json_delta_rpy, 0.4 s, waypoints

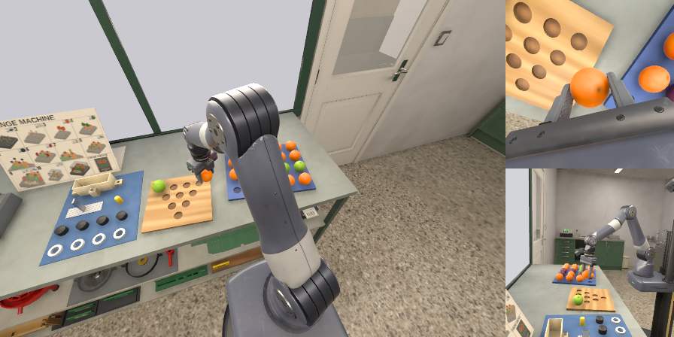R 540 174 108, 8 5 -100, 60 -80 1, 53. Base. Camera 16 131 703, 63 -19 -75, -29 -96 0

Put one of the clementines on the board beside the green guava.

{"arm": {"position": {"x": 55.9, "y": 151.7, "z": -9.8}, "rotation": {"roll": 0.5, "pitch": 0.3, "yaw": 8.4}, "grip": 0.45}, "base": {"forward": -0.1, "left": 0.1, "turn_left": 0.0}}
